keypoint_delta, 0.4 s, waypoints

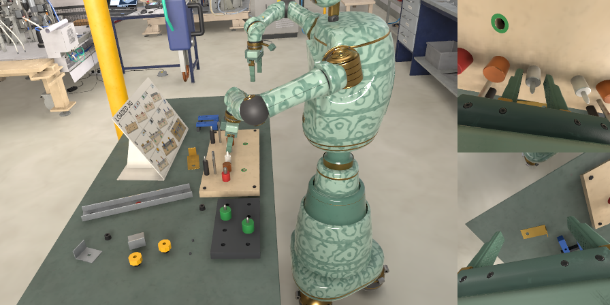R 77 615 1742, -1 100 0, -32 0 -95, 110. L -60 784 1389, -20 98 1, -7 0 -100, 37. Base. Camera 1693, -4 50 86, 100 8 0

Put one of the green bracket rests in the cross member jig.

R500500500 L503445477502499488500499509 B500500500
